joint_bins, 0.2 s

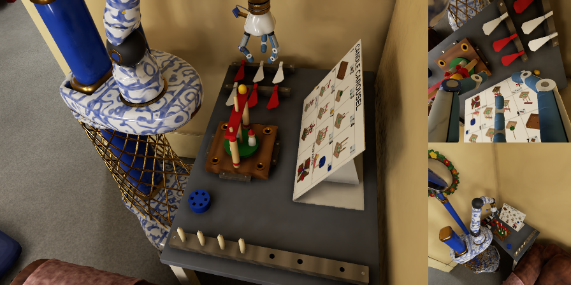R joints -4 16 37 116 -13 52 1, 374 226 1032, 0 -1 -100, 69 73 0, 50, tips 0 -33 147, 28 16 147, -29 17 146. Torso joints 580. Base. Camera 803 -568 1694, -43 49 -75, 84 52 -14

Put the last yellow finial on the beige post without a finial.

128 128 128 128 128 128 129 89 128 128 128 128 128 128 128 128 128 128 125 134 128
